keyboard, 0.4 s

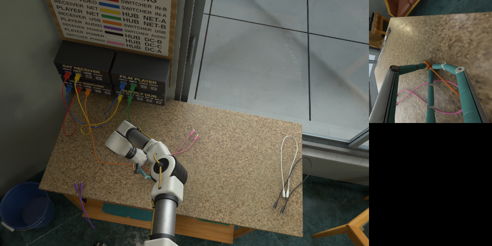R 21 1404 423, 68 70 -22, -66 72 20, 14, tips 0 -20 200, 11 5 200, -7 5 202. Base. Camera 1419, 8 89 44, 100 -8 0

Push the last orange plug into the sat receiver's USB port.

> z5 index -2 -1 1 middle -8 8 -3
